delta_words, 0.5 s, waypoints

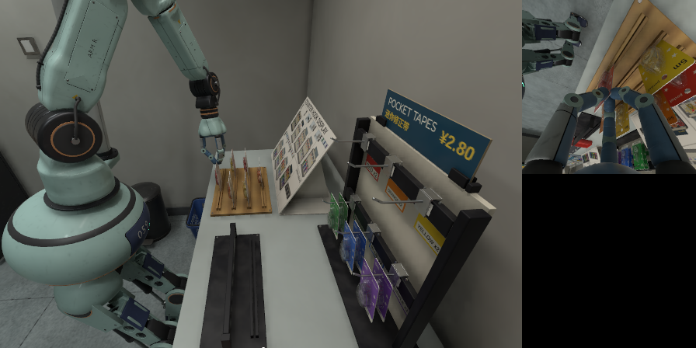R -165 421 783, 8 98 -20, 100 -7 4, 3, tips 0 -9 147, 8 6 147, -7 5 147. Base. Camera 530, -1 53 85, 100 2 0

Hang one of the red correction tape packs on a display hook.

R up 18 open 4t500519490i481488487m519488486 B500500500
